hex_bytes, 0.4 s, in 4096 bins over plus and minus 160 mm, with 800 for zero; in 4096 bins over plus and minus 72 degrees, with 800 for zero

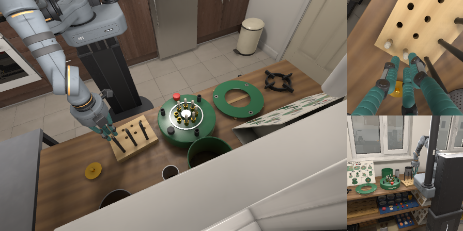R -309 583 332, 0 100 0, 96 0 28, 21. Base. Camera 687, -7 82 57, 100 9 0

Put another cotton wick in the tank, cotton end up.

7F48158FD800800800D5E800800800
